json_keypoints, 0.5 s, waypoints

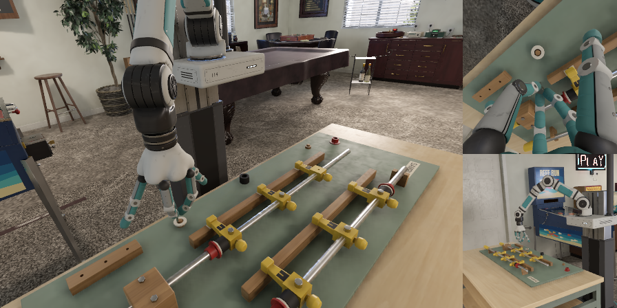R 467 -424 111, 0 0 -100, 100 0 0, 8, tips 0 -11 147, 100 -32 140, 8 11 147, -7 10 147, -95 -30 143. Base. Camera 865 -600 452, -67 58 -47, 67 74 -6
{"arm": {"points": [466.8, -423.5, 231.1, 452.7, -423.8, 111.1, 480.7, -423.8, 111.1], "thumb": [0.0, -10.8, 146.9], "index": [99.5, -32.2, 140.3], "middle": [7.7, 10.7, 147.0], "ring": [-7.1, 9.9, 146.6], "little": [-94.6, -30.4, 143.5]}, "base": [0.0, 0.0, 0.000]}

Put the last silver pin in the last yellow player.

{"arm": {"points": [496.2, -303.9, 236.6, 486.0, -303.5, 116.6, 506.0, -303.5, 116.6], "thumb": [0.0, 0.2, 140.8], "index": [100.6, -32.2, 139.8], "middle": [0.8, 1.1, 140.4], "ring": [-0.3, 3.1, 141.6], "little": [-99.1, -31.9, 139.6]}, "base": [0.0, 0.1, 0.000]}
